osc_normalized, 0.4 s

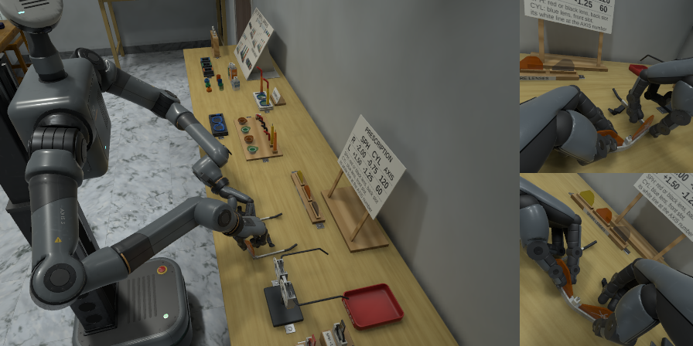R 473 -309 39, -1 2 -100, 97 22 -1, 21, tips 16 28 123, 25 66 125, 6 66 124, -13 40 67. L 471 -230 30, -12 -75 -65, -98 17 -3, 0, tips 17 -40 123, 24 -52 125, 6 -53 124, -13 -42 57. Base. Camera 322 -967 868, 21 74 -64, 96 -27 0

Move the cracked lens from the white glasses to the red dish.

[-0.001, -0.001, -0.007, 0.000, 0.000, 0.000, 0.77, 0.000, 0.033, 0.000, -0.006, -0.037, -0.006, 0.000, -0.026, 0.000, 0.000, 0.000, 0.000, 0.000, 0.000, 0.000, 0.000, 0.000, 0.000, 1.00, 0.000, 0.000, 0.000, 0.000, 0.000, 0.000, 0.000, 0.000, 0.000, 0.000, 0.000, 0.000, 0.000, 0.000, 0.000]
